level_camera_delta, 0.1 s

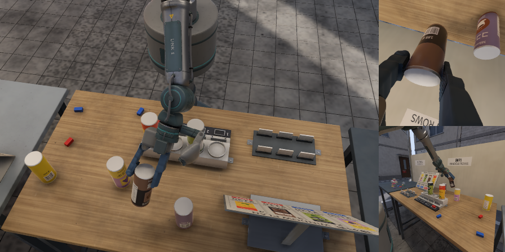R -112 793 373, -30 70 -65, 94 10 -33, 61. Base. Camera 1017, -1 81 58, 100 1 0

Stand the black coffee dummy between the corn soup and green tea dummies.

R492491506501482506495 B500500500
